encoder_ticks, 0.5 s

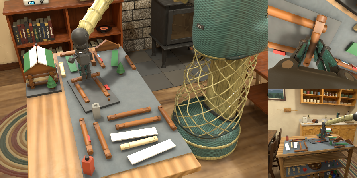R joints 106 12 52 62 123 69 40, 946 -47 61, -1 0 -100, -3 -100 0, 23. Torso joints 595. Base. Camera 1331 1180 851, -40 -71 -57, -87 49 -1
3257,2188,2637,2754,3442,2838,2501,23,595,0,0,2048

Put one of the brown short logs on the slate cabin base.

3244,2189,2632,2755,3436,2823,2507,13,595,0,0,2048
